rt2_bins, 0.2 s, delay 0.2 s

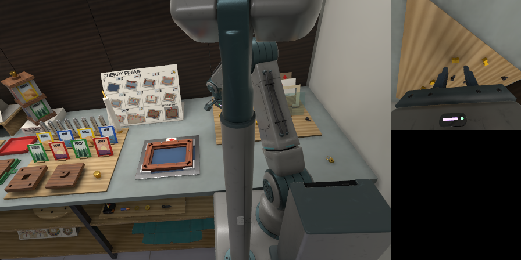R 591 125 63, 19 -23 -95, 77 64 0, 38. Base. Camera -361 178 768, 77 10 -63, 3 -99 -13

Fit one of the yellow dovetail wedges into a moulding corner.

0 128 128 121 128 128 128 167 128 128 128
